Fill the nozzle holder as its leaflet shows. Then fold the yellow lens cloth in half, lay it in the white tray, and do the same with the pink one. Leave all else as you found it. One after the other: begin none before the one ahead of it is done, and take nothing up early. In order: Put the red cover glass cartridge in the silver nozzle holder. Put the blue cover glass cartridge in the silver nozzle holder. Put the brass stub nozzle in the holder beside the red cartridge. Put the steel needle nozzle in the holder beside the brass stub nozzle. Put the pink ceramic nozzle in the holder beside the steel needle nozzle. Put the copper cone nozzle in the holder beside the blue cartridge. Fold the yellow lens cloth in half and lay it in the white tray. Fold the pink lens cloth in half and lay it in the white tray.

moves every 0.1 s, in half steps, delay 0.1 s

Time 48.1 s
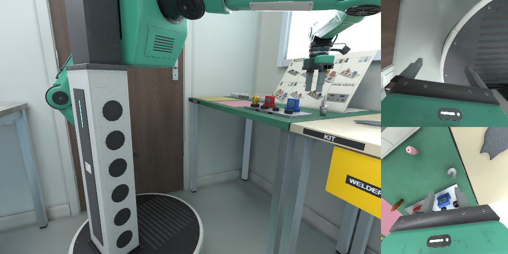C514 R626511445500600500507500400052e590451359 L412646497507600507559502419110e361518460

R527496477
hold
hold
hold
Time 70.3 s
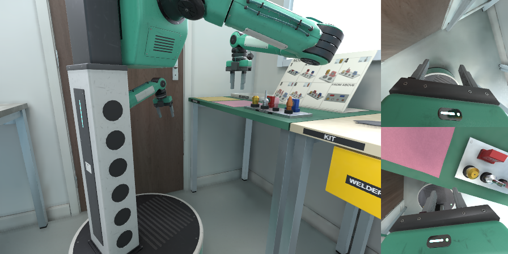C514 R557511492500600503578502438042e597473406 L466556556519595524596488473073e398535473

R477508581502470499500 L565426552500482491497
R479510580502470499500 L565430552502482490500
R482508581502472499500 L567432551502482490497
R488508580502472499500 L569432550500480491500
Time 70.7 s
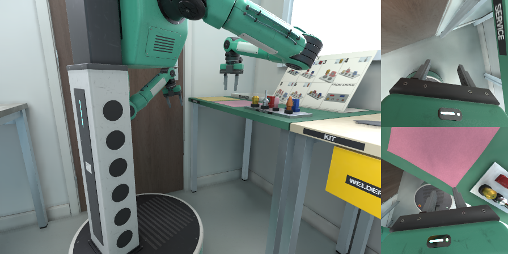C514 R553514509500600504590502457042e595476424 L481540567522594528597481487067e419537486

R492508580502472499500 L570436554500480489496
R496506583504472498500 L571440560501480488500e584476565
R497508580504472498503 L570448563502482490497e557476582
R497508580502472499500 L570456567500482496500e555470587
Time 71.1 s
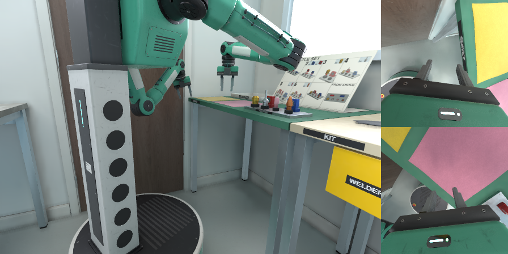C514 R551516527499600505597502477042e591476440 L496527579524592531597474501060e439534499

R500508583502472499500 L570464572498482501497e567460580
R506508581502472499500 L568474572496484506500
R510508579502472499500 L566482573494486511496
R511508578504472498500 L565490576494486516500
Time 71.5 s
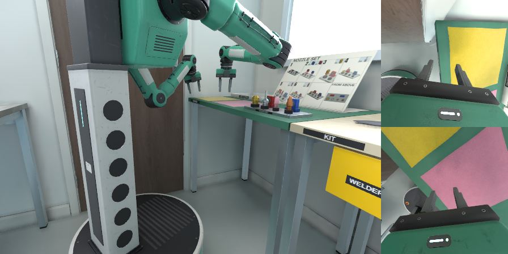C514 R552518546498600505600502498045e585473454 L512521595518593532596477514053e453525517

R514508579504472498500 L564496579494486516497
R514508579502472499500 L564502579493486514500
R515508577502472499500 L562508579495486513497
R514508570504474498500 L559508577495488513500
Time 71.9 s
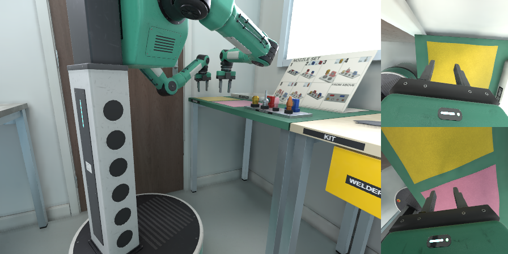C514 R555521563498600505598501520045e578470467 L526520613503596527596490526047e467510533

R512506560502478499500 L555508572494488511500
R510502546502484499500 L543506555495490509500
R507502530502490499500 L527504536498494505500
R503500512502494499500 L512500517
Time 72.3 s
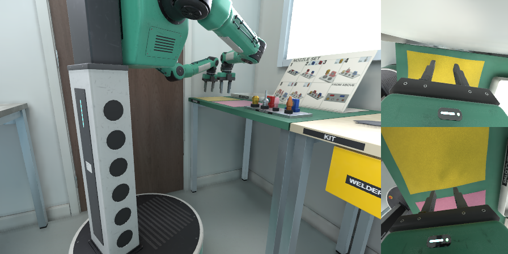C514 R558522576497600506594501534045e569467478 L537522627492597523594500534047e477489547

hold
hold
R499498498 L498500496500500500500
hold
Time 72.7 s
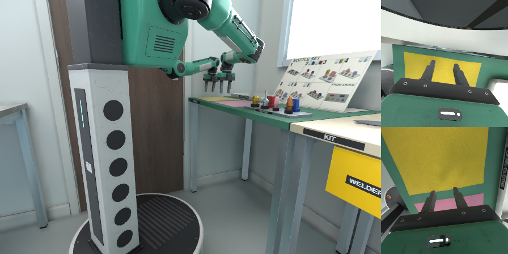C514 R558522577497600506593500536045e567466480 L538522628492597523594500534047e478485549

hold
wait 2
R500498496 L498496496
L498496495
L498496495
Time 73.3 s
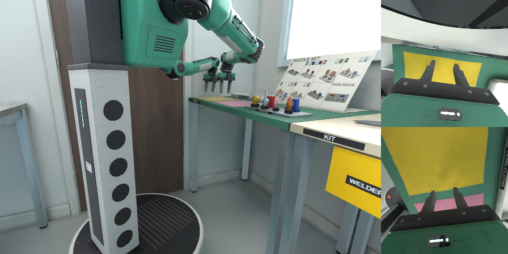C514 R558522577497600506593500536045e567466480 L538522628492597523594500535047e478484549

hold
hold
R496518500500494500500e491502509 L500516500500494500500
R492540501500488500500e484510509 L501534502500488500500
R492546501500490500500 L498540501500490500500
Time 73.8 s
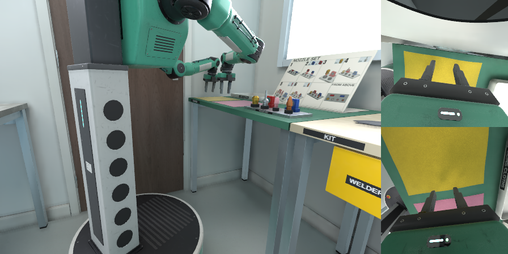C514 R558524577497600506593501538045e567466480 L538523628491597523593500536047e478484549

R496542500 L497536499
R497532497 L498530496
R498520496501500497490 L498520496500500500488
hold
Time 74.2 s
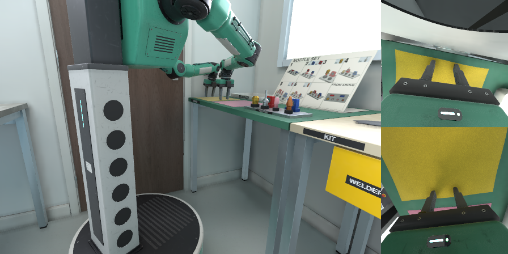C514 R557533577497600506591501542045e565470481 L539532628490597522592500540047e478485550

R499504498500500500490 L497506499500500500490
R504504498500502500490 L497506499500502500490
R504504498500504500490 L497506499501504502490
R501504497500506500490 L497506497499506503490
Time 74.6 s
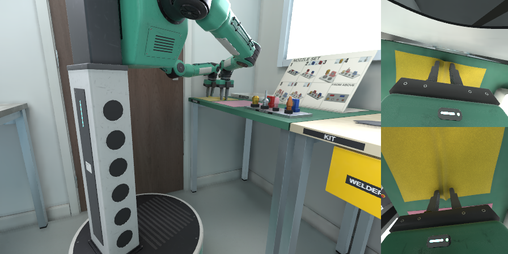C514 R557534577497600506591500541025e564470481 L539532628491597523592499540026e478484550

R501504497500506500490 L497506497498506501490
R501504497500506500492 L497506497500506500492
R501504497500506500492 L497506497500504500492
hold
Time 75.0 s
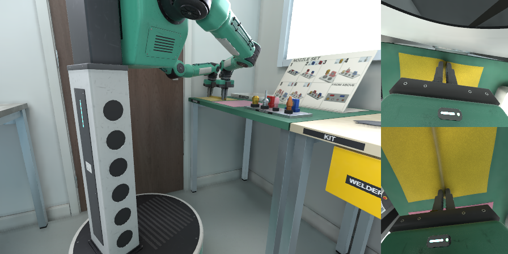C514 R557534577497600506593500538006e564470481 L539532629492597523593499536008e478485549

R501504497500500500495
hold
hold
R501488497 L497490497
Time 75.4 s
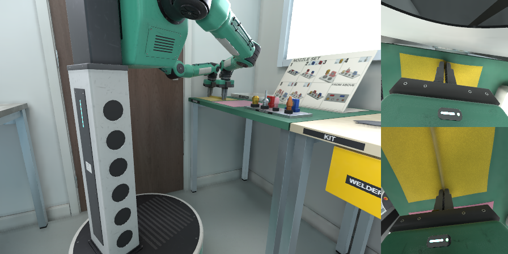C514 R557534577497600506593500537002e564470481 L539532628492597523593499535005e478485549

R499470498 L497472497
R499454498501502497500 L499454498500502500495
R498444496 L498442496501502497500
R498432496502500495500 L498430496502500495500
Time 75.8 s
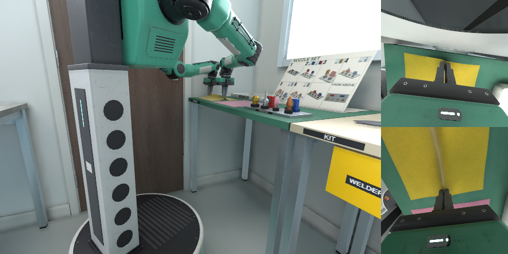C514 R557529577498600506593500536002e566469480 L539527629492597523594500535003e478485549

R498422496502498495500e512460503 L497422497504500494500
R499416498501500493500 L497416499504500494500
R499416498503500492500 L499416498503500492500
R497420497503500492500 L499418498503500492500
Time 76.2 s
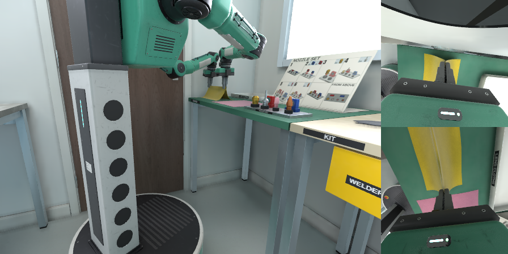C514 R557513577502600508593495536002e569461480 L539511628496597525594495535003e479484549

R498422496504500494500 L498424496502500495500
R499440498502500495500 L499438498502498495500
R499458498 L497456499
R497478499 L497478499
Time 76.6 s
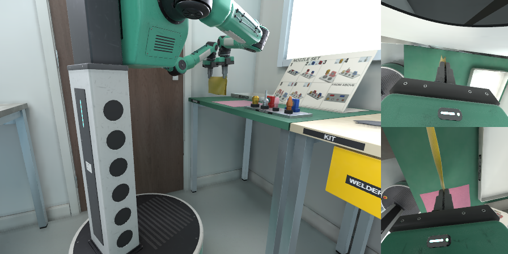C514 R557497577507599510593490536002e571453480 L539495628501596527593489535003e480480550

hold
hold
hold
hold
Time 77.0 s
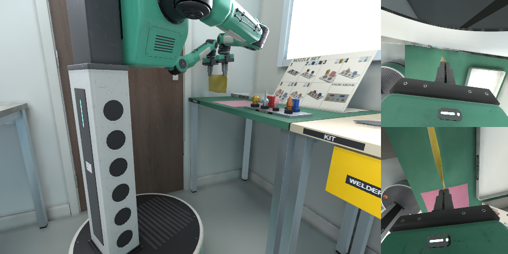C514 R557494577507599510593489536002e571452481 L539493628501596527593489535003e481479551

hold
hold
hold
B503499498
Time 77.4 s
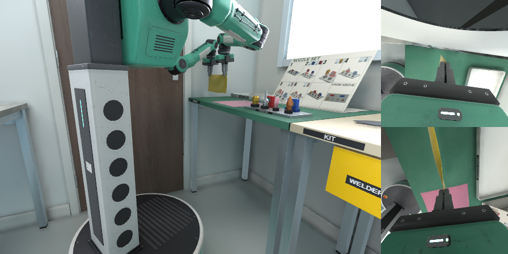C514 R557495577507599510593489536002e571452481 L539493628501596527593489535003e481479550

B511496493
B521493487
R506502499500500500500 B531490481
B538487475
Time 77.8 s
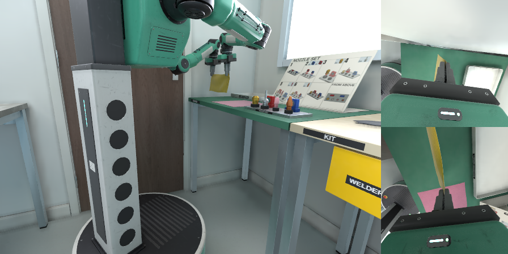C514 R563494577508599510593489534002e576452481 L546492629502596527594489533003e487479552

B543485472
B545484471
B544484471
B542485473
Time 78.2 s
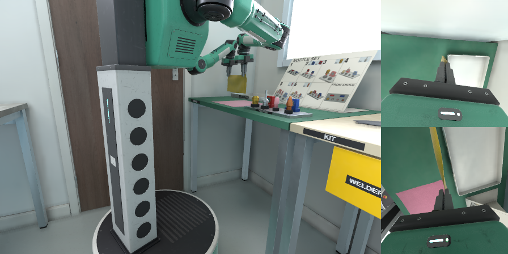C514 R592495576509599509596489527002e596452479 L579493629504596526596489526003e513479557

B536488476
B528491481
B519494488
L492494497501502497500 B508497495
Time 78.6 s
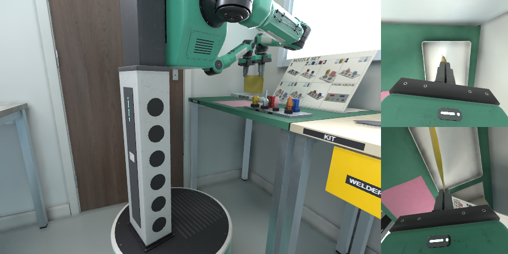C514 R617495573509599509597489520002e613452475 L608493627505596526598490519003e536479560

hold
hold
hold
hold
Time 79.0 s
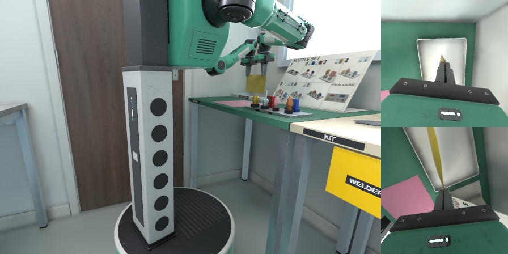C514 R619494572510599509598489519002e616452475 L610492626507596526598488517003e539480560

L503502501
hold
hold
hold
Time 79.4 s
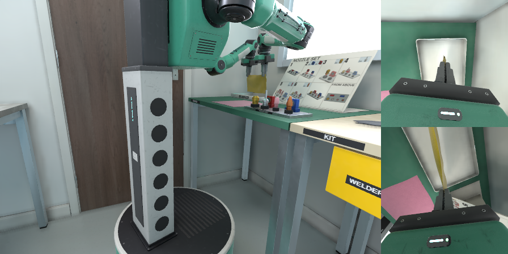C514 R619495573509599508598489519002e616452475 L611493626507596526598489517003e539479560

hold
hold
hold
hold
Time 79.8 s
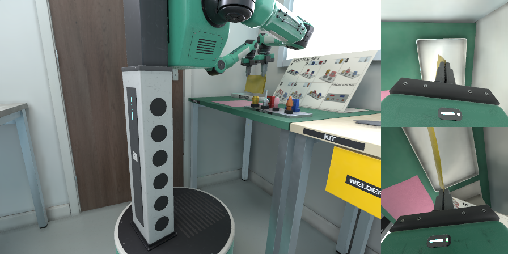C514 R619495573509599508598489519002e616452475 L610493626507596526598489517003e539479560

hold
hold
hold
hold
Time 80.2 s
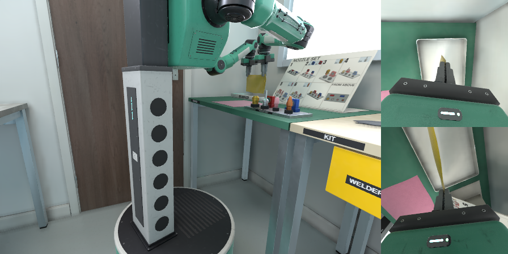C514 R619495573510599508598489519002e616452475 L610493626507596526598489517003e539479560

R517502508502498495500 L510500507502498495500
R537506518503494488500 L523504516503494488500
R552508527506490480500 L532504523506490480500
R561508532508488474500 L537504527508488474500
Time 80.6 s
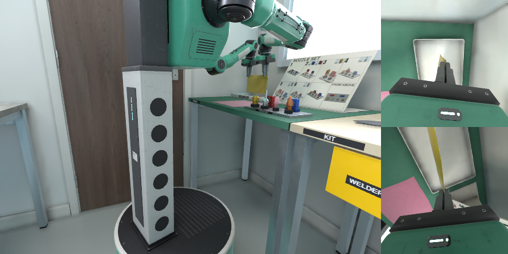C514 R623495575513599510597485521002e615452476 L613494628510596527597484519003e540478560

R570506534507488473500 L542504529510488474500
R574502537509486472500 L546502530510486474500
R574500537510486474500 L545502528507486473500
R567500531508488474500 L540502526508488474500
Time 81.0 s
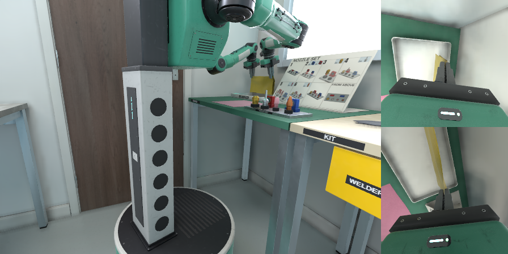C514 R638497583530594517590466528002e612450480 L622495635524591535590466527003e540477561

R548500524506490480500 L531502519507492481500
R533498516505494487500 L519500513505494487500
R516496506503496492500 L509498505
R504496498
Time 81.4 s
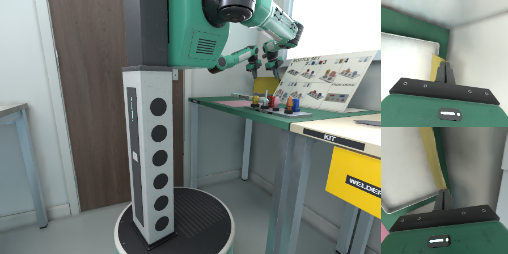C514 R649498589541588524582453533002e609450483 L630496639534585540582452531003e540476561

hold
hold
R499498498
hold
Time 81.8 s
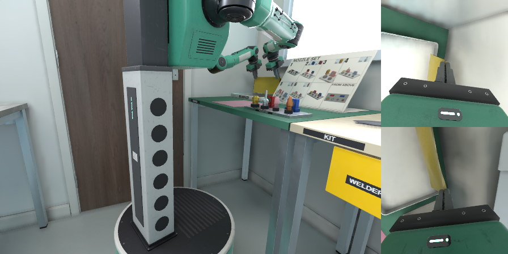C514 R650498589542587525581451533002e609450483 L630496640535584541582451531003e540476561

L497496499
hold
hold
hold
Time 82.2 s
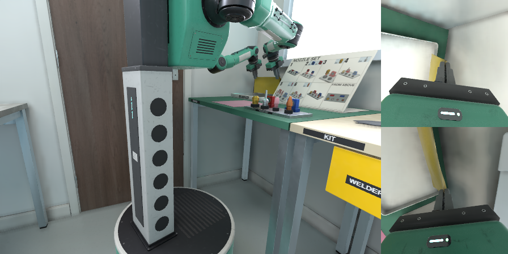C514 R650498589542587525581452533002e609450483 L630496640535585541582451531003e540476561

hold
R486514493e499504503 L484512494
R473530488 L471528489
R465538485 L466540487502498499500
